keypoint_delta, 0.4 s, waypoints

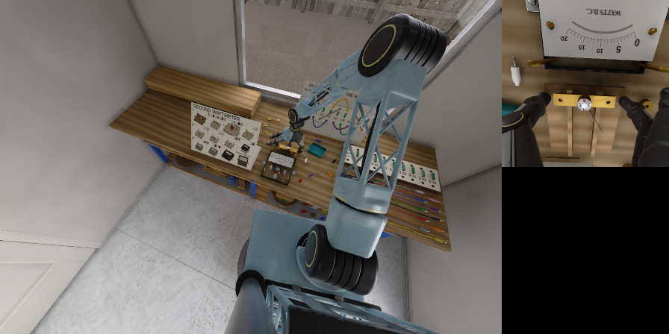R 239 870 636, 0 100 0, -93 0 38, 125, tips 0 -75 176, 30 125 157, 0 73 178, -30 125 157. Base. Camera 1663, 0 87 49, 100 0 0

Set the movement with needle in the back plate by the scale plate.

R500500500485500506515500494t500508500i500500500m500490500r500501500 B500500500
